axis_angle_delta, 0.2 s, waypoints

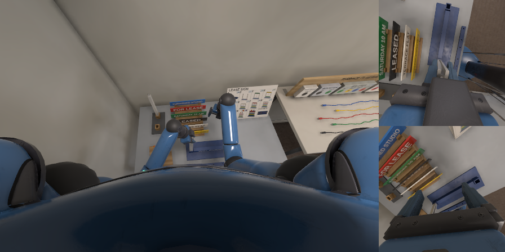R 502 -198 313, 14 2 -99, -35 -93 -7, 94. L 354 -30 302, 3 -42 -91, -100 -6 0, 24. Base. Camera 91 -2 1049, 43 -1 -90, -3 -100 0

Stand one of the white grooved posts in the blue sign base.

right position: 0.0 0.0 0.0
left position: 0.0 0.1 -1.2; rotation: 0.25 0.66 0.71 0.6; gripper: 0.0
